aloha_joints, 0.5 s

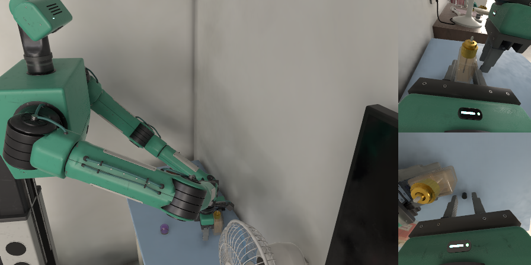R joints 70 15 -115 78 -105 57 73, 549 -46 29, -1 1 -100, -2 -100 -1, 35. L joints 37 16 -65 48 138 -53 66, 604 -9 34, 4 -96 -27, -100 -4 0, 36. Torso joints 784. Base. Camera 374 -1012 975, 13 88 -46, 99 -14 1
[0.648, 0.285, -1.131, 0.838, 2.408, -0.929, 1.152, 0.33, 1.225, 0.264, -2.014, 1.367, -1.827, 0.990, 1.276, 0.32, 0.784, 0.000, 0.000, 0.000]

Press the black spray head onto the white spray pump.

[0.649, 0.283, -1.134, 0.835, 2.406, -0.929, 1.155, 0.24, 1.203, 0.254, -2.017, 1.336, -1.832, 0.976, 1.263, 0.24, 0.784, 0.000, 0.000, 0.000]
